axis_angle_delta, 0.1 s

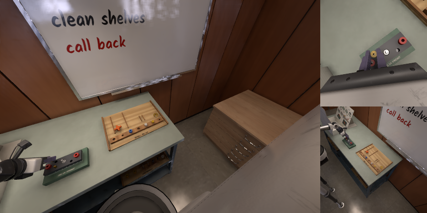R 680 329 100, 52 -24 -82, -42 -91 0, 18. Base. Camera 243 -40 634, 65 -35 -68, -48 -88 0

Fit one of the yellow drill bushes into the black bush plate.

position: 0.0 -0.1 -0.2; gripper: 0.0
